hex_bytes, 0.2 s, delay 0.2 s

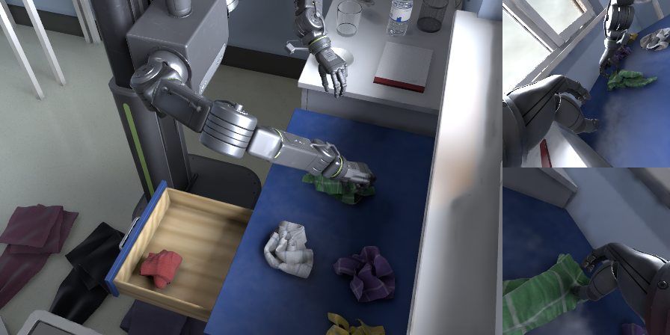R 252 1055 808, 17 98 3, 97 -17 16, 36, tips 13 15 104, 20 63 105, 5 64 105, -8 34 55, -18 33 50. L 204 946 1064, 18 94 -29, -49 34 80, 40, tips 13 -13 105, 20 -65 106, 5 -65 105, -8 -34 56, -18 -33 50. Base. Camera 1217, -2 77 64, 100 3 0

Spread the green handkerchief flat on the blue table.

80D81164378480D8048EA800800800800800800800800800800800800800800800800800800800800800817800800800800800800800800800800800800800800800800800800
